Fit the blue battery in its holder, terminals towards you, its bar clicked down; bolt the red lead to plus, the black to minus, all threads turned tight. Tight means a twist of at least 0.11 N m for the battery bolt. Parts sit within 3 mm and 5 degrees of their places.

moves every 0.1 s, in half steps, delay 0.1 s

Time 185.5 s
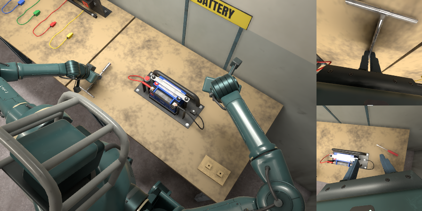C567 R547694351514588545596500471060e559636254 L415767404526590535420500560007e343678355

L502506500502500500517
hold
hold
hold
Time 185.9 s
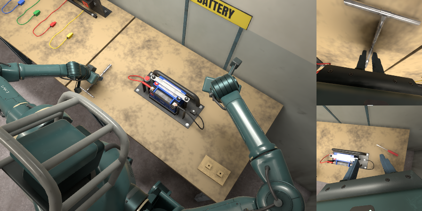C567 R547694351514588545596500471060e559636254 L415767404526590535420499560024e343678356

hold
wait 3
L500494500
L500486500
L498470500
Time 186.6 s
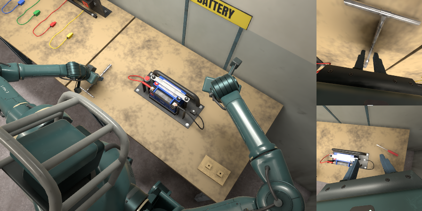C567 R547694351514588545596500471060e559636254 L415767404526590536420499560024e343678355

L496458502500500500540
L494442506500500500540
L490432508500500500540
L484422512500500500534
